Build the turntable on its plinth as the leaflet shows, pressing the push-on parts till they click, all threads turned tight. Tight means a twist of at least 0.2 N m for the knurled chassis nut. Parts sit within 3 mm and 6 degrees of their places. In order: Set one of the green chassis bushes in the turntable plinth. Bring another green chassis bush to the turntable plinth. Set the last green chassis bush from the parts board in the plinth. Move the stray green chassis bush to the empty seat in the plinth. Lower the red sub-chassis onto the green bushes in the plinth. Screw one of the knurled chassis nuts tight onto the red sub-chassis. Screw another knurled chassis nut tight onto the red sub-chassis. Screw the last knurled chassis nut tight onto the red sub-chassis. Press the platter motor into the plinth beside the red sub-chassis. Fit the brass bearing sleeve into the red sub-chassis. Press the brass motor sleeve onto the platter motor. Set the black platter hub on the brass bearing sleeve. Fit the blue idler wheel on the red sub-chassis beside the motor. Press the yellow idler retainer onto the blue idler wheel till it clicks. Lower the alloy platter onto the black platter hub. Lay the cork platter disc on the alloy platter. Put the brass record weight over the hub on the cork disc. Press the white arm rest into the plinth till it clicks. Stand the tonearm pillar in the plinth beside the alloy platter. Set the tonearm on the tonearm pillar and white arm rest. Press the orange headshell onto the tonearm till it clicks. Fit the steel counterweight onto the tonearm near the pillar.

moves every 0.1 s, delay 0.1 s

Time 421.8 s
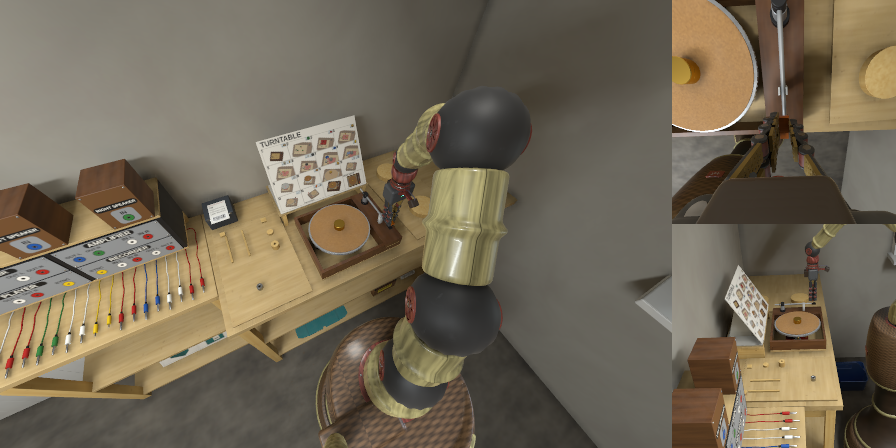C553 R551683393500600500589500545015e544544316

hold
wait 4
R502500496
R504503493
R503505493
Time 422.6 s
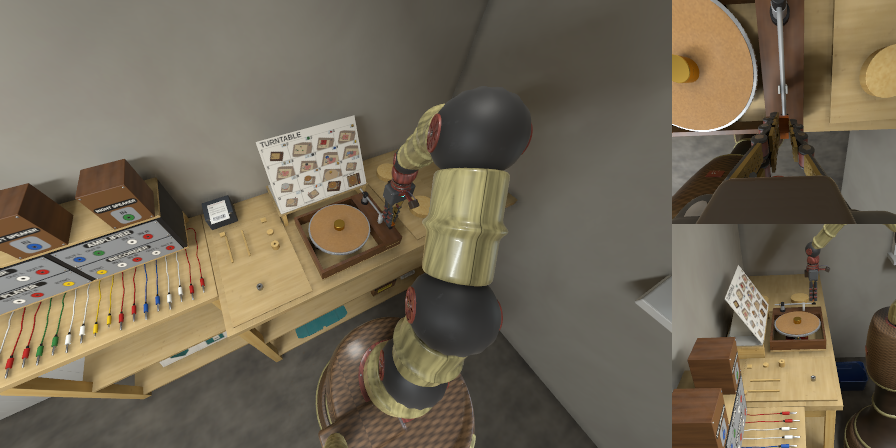C553 R552684392500600500589500545015e544544315

R501504496
R500502498
R499501499
R499501499
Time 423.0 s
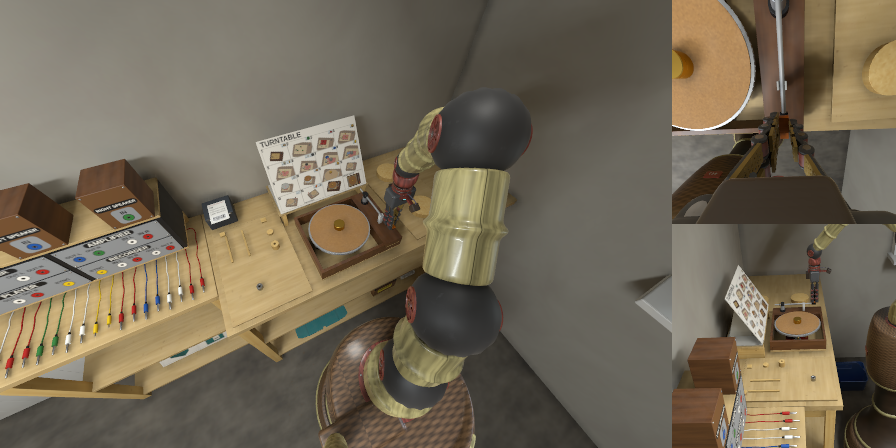C553 R552686391500600500589500545015e545545316

R500501499
R500500499
hold
hold
